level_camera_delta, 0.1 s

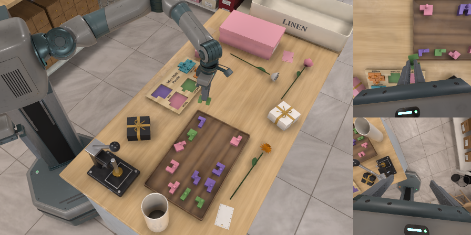R -453 740 363, 0 100 0, -89 0 -45, 128. L 124 1012 821, 1 100 0, -41 0 -91, 12. Base. Camera 1142, 0 82 57, 100 0 0

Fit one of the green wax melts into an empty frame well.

R500500500500500500500 L491499535500542501495 B500500500
